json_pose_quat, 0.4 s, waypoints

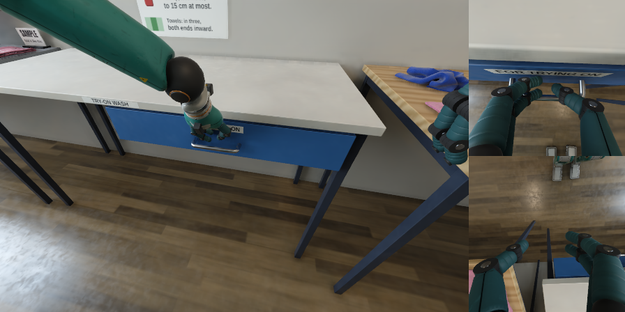R 408 -207 933, -1 0 -100, -2 100 0, 58, tips 0 -38 146, 12 37 147, -12 37 147. L 613 190 752, 54 2 -84, 1 -100 -1, 14, tips 0 16 145, 12 -15 147, -12 -15 146. Base. Head 14 40. Camera 189 21 1056, 74 19 -64, 25 -97 0
{"right": {"position": [0.408, -0.207, 0.933], "rotation": [0.004, 0.009, -1.000, 0.000], "gripper": 0.058, "thumb": [0.000, -0.038, 0.146], "index": [0.012, 0.037, 0.147], "middle": [-0.012, 0.037, 0.147]}, "left": {"position": [0.613, 0.190, 0.752], "rotation": [0.006, -0.959, -0.005, -0.283], "gripper": 0.014, "thumb": [0.000, 0.016, 0.145], "index": [0.012, -0.015, 0.147], "middle": [-0.012, -0.015, 0.146]}, "base": [0.000, 0.000, 0.000], "head": [0.251, 0.701]}

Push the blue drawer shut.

{"right": {"position": [0.409, -0.208, 0.933], "rotation": [0.004, 0.009, -1.000, 0.005], "gripper": 0.059, "index": [0.012, 0.038, 0.147], "middle": [-0.012, 0.038, 0.147]}, "left": {"position": [0.623, 0.188, 0.754], "rotation": [0.003, -0.958, 0.000, -0.287], "gripper": 0.013, "index": [0.012, -0.011, 0.146], "middle": [-0.012, -0.015, 0.147]}, "base": [-0.001, -0.001, 0.000]}
